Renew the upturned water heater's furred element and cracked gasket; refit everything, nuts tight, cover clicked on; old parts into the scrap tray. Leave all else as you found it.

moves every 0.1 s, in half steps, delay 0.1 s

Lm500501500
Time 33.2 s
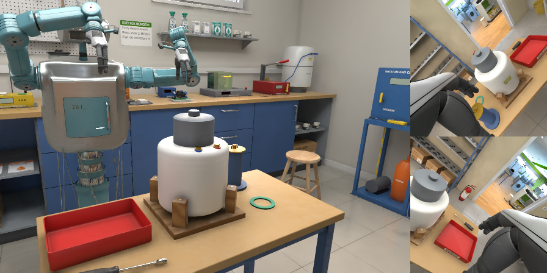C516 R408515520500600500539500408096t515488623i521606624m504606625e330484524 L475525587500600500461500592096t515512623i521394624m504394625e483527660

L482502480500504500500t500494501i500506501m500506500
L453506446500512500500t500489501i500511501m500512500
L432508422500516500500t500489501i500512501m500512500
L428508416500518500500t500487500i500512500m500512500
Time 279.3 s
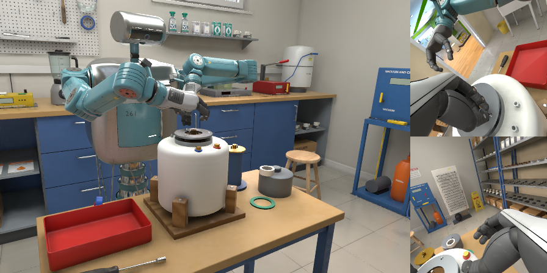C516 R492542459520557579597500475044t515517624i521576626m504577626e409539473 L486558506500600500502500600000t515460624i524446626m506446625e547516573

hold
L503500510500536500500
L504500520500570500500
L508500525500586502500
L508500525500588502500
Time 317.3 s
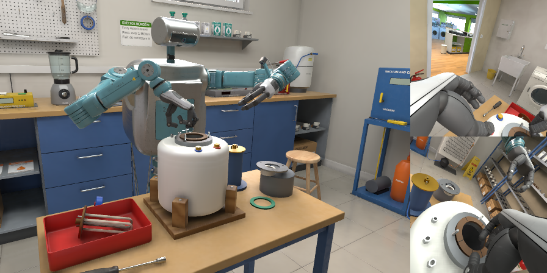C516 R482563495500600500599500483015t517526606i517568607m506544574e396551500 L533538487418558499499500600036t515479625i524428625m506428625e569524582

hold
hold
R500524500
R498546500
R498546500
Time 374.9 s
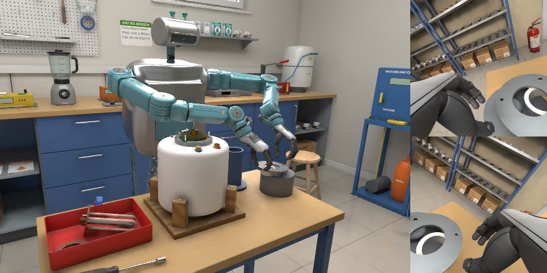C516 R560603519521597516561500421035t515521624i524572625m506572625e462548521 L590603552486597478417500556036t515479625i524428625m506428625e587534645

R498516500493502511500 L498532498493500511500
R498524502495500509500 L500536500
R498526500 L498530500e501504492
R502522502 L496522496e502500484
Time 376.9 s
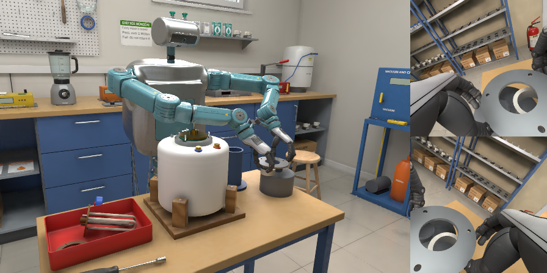C516 R563605522520597515560500420036t513521624i524572625m506572625e465550526 L586605547486597479417500555036t514479624i524427625m506428625e588535639

R499460506t507500501 L491462493500504500500t504500500
R475458494502504500500 L470458479500506500500t505500500
R448446481502508500500t507501500i501500500 L444446463498508500500
R433438472502508498500 L429438455498510500500i501502500e506478457
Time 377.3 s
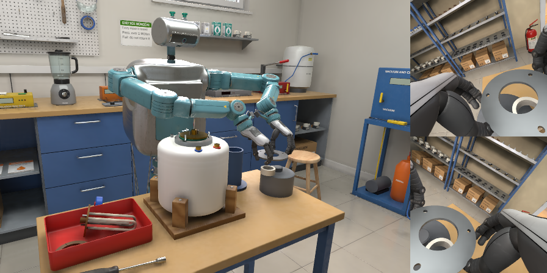C516 R559596521520597515558500419036t514521625i524572625m506572625e463545521 L583596546486597479418500557036t514479624i524427625m506428625e588533640

R431436472502508498500t507501500e442468441 L427436455498510500500e503474447
R431438474500508500500e443464449 L430438456500510502500e501474444
R431438476500508500500t508501500e443466455 L428438457500510502500t505500500i501502500e498474442
R431438474502508500500e442470459 L428440457500510500500t506500501
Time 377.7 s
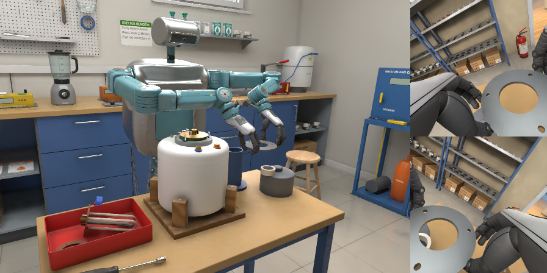C516 R543584514522597513553499415036t514521625i524573625m506572625e451539509 L569584537484597480421500562036t514479624i524427626m506428625e588528630

R433436472502508500500e440468464 L427438455498510500500
R433438474500506500500e441468469 L427438455498510502500
R433436476500506498500e441470473 L428438457498510502500i500503500
R431438476502508498500e442470477 L426438457498510500500
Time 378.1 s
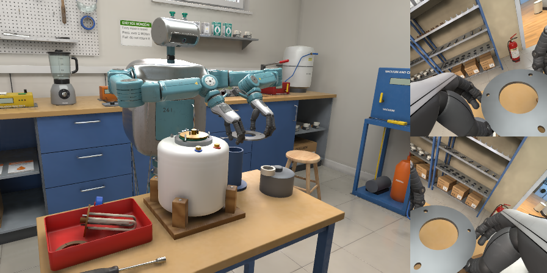C516 R528572508522597512549499413036t514522625i524573626m506572625e437533501 L555572529483597481425500566036t514479625i524427626m506428625e587523618

R431438474502508500500t508500499 L425438455498510500500
R433438474500508500500 L427438455500510500500t507500500
R433442474500508500500i500498499 L428442457500510502500i501503499
R433460474500506500500t509500500 L426460457498508502500
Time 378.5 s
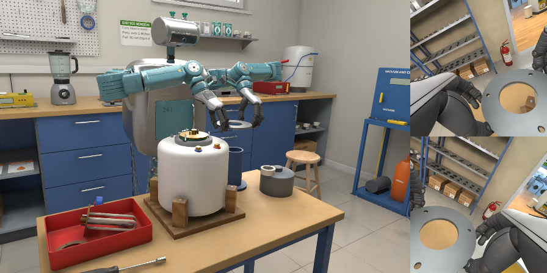C516 R513560501523597510543499410036t514522624i524573626m506572625e424528497 L542560521483597482429500571036t514479625i524428626m506428625e582516605

R435482474502506500500 L426482459498508500500
R435496472502506500500t503501501i500499500m500499500e433496494 L426494457498508500500e460488438
R435498472500506498500t502506500i500497500m500497499 L426496457498508502500t507499499e458484440
R435496474500506498500t502508499i500496500m500496499 L426496459498508502500
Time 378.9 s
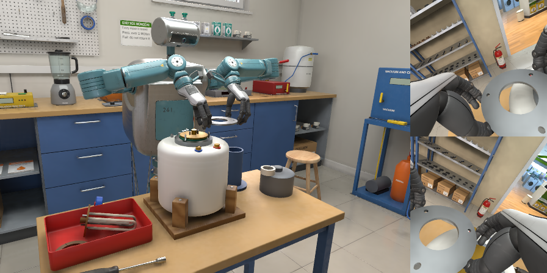C516 R498557495523597510539500408036t514521624i524573625m506572625e410526496 L528557513481597483433500574036t514479625i524428625m506428625e575513592

R435494474500506500500t503508499i500495500 L428496459498508500500t507499499
R435496472500506500500t503505500i500495500m500499500 L428496457498508500500t507499500
R437500474500506500500t503502500i500496499m500501500 L430498458498506502500
R450516481t504500500 L443514469498504502500i500501500
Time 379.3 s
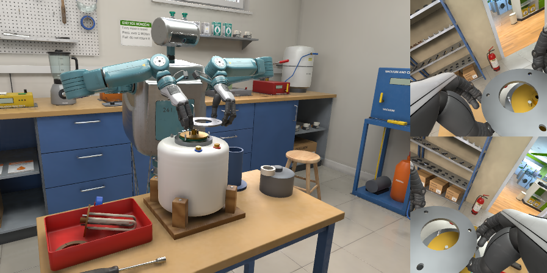C516 R484557489524597508534500406030t511526624i523574626m506568624e395527497 L514557505481597484437500577036t516480624i524429625m506428625e565511581

R471528489t504499500i501497499m500502500 L460528480t506498500
R490524497m500502501 L479524490
Rt504499501 L489508495
R503498506i501498500 Lt506497500
